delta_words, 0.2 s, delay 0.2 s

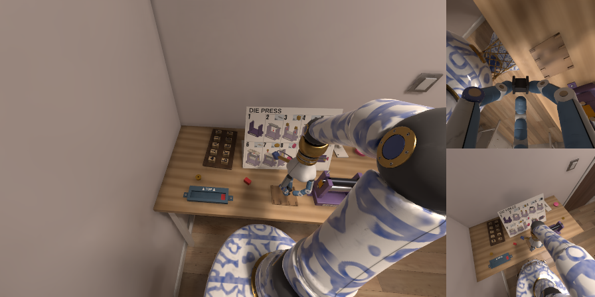R 243 582 297, -6 98 -19, 92 13 37, 21, tips 0 -21 147, 18 11 147, -12 7 144. Base. Camera 744, 0 76 65, 100 0 0

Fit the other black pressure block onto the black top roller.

R right 111 up 18 away 28 tipnear 10 cw 36 tipright 12 close 15t500505498i496493498m500499500 B500500500
